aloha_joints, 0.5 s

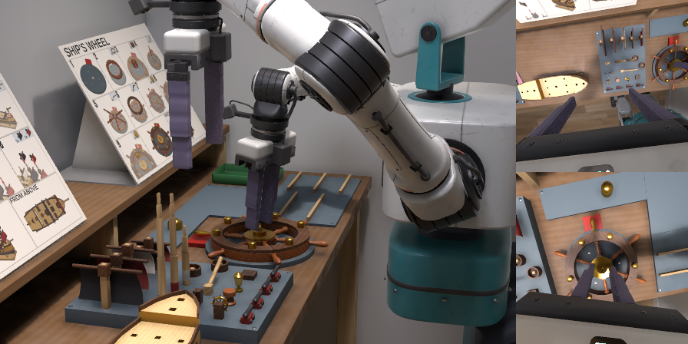R joints 98 30 -84 115 -86 98 -75, 396 -91 53, 11 -4 -99, -35 -94 0, 36. L joints 155 46 -122 90 132 -110 39, 380 290 289, 0 0 -100, 0 -100 0, 128. Torso joints 214. Base. Camera 0 1392 584, 25 -93 -27, -97 -26 -1
[2.709, 0.807, -2.121, 1.573, 2.304, -1.915, 0.682, 1.00, 1.717, 0.517, -1.469, 2.002, -1.499, 1.704, -1.301, 0.28, 0.214, 0.000, 0.000, 0.000]

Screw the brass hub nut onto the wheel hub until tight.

[2.710, 0.806, -2.120, 1.571, 2.304, -1.917, 0.681, 1.00, 1.720, 0.501, -1.464, 1.589, -1.541, 1.709, -1.932, 0.33, 0.213, 0.000, 0.000, 0.000]
